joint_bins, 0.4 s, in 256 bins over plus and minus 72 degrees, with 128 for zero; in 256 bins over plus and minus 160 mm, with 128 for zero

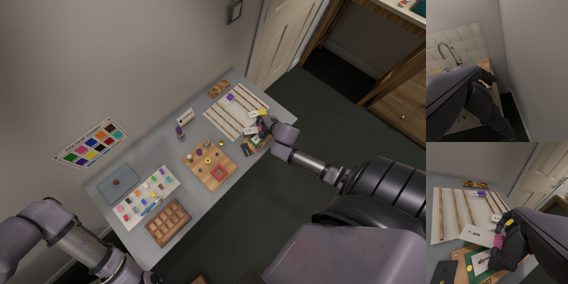R joints -31 30 100 -7 -41 77, 317 -470 54, 15 15 -98, 69 -73 -1, 18, tips 15 23 109, 23 68 110, 5 45 63, -12 43 56, -28 40 51. L joints 20 -1 105 -46 -100 85, 509 394 335, 40 14 -91, 12 -99 -10, 96, tips 15 12 123, 26 -105 124, 5 -106 125, -16 -106 122, -40 -102 103. Torso joints 730. Base. Camera 200 -40 887, 26 -26 -93, -71 -71 0

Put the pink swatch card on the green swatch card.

121 149 124 186 156 61 8 128 128 128 128 127 127 128 128 128 128 128 128 128 128 128 128 128 128 128 128 128 255 128 128 128 128 128 128 128 128 128 128 128 128 128 128 128 128 128 128 128
